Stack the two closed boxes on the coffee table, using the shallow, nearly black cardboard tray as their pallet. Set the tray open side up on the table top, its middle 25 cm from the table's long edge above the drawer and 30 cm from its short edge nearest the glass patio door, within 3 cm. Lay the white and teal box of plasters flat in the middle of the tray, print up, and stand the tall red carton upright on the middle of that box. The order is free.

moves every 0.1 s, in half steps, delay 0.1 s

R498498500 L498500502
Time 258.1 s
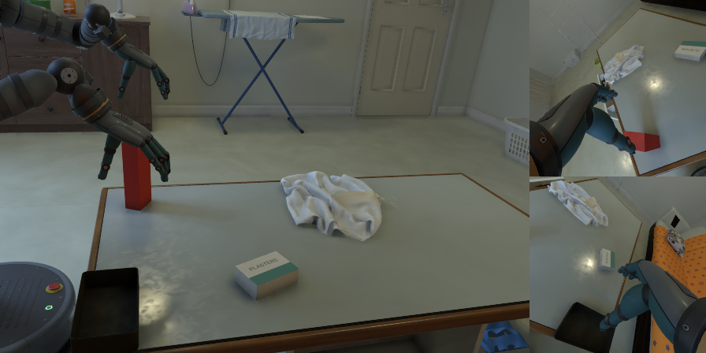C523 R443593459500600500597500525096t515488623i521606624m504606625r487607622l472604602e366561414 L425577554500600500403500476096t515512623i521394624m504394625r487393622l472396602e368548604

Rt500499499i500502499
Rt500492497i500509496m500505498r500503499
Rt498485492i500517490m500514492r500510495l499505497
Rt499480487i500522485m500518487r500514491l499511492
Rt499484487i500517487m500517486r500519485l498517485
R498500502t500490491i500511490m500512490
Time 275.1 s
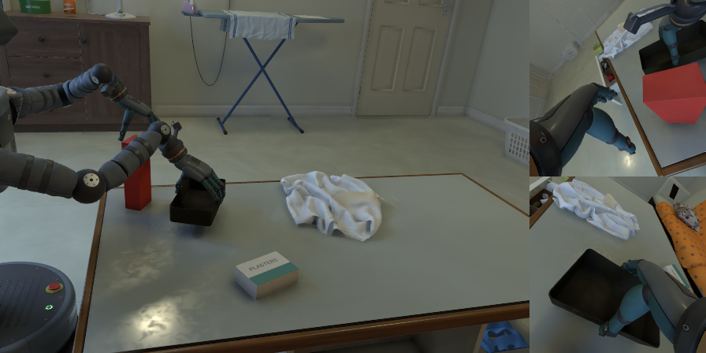C523 R465649552501599513600500490096t515481619i521613620m504611623r488611620l472606601e406615491 L411621592500600500403500476096t515512623i521394624m504394625r487393622l472396602e339600624

R500520500e500502500
hold
R498500498l500498501
hold
hold
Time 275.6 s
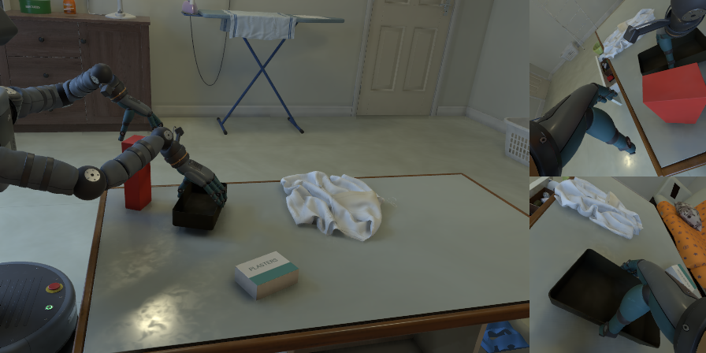C523 R466652553502599514599500490096t515481619i521612621m504611623r488611620l472606601e406616491 L411621592500600500403500476096t515512623i521394624m504394625r487393622l472396602e339600624

Rl500501500
R498498496
hold
Ri500492503l500499501
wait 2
R498512498l500498501e502498498
R496524500e502498496
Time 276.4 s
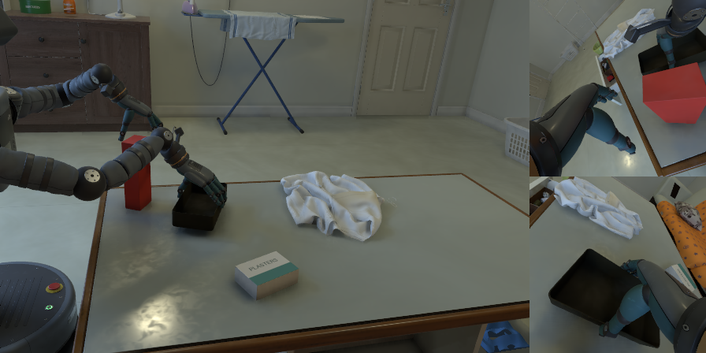C523 R466653553502599514599500490096t515481619i521612620m504611623r488611620l472606601e406616490 L411621592500600500403500476096t515512623i521394624m504394625r487393622l472396602e339600624

R496524500e500502498
R496518500l500501500
R498512498
R498506496502502502500t499505502i499492503l500498501
Rl499496503
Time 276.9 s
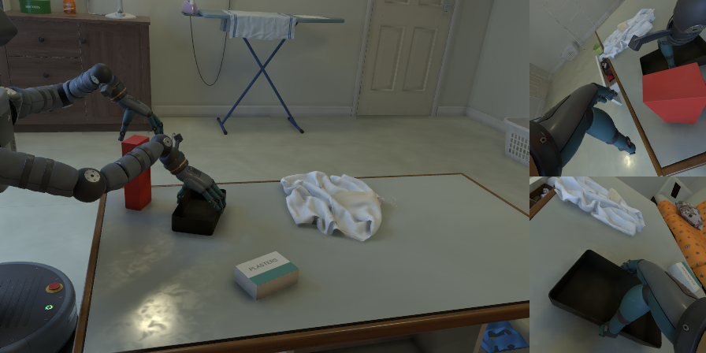C523 R465657553502599514599499490096t515481619i521612621m504611623r488611620l473607601e406617489 L411621592500600500403500476096t515512623i521394624m504394625r487393622l472396602e339600624

hold
Rt503505502i499494502m500498500r500499500l499498501
R498504498t499502501i500498501m500499500l500499501
R498502498t499500500i500501500m500501500r500501500l501500500
R498498498t499499498i500501499m500501499r500501499l500501500
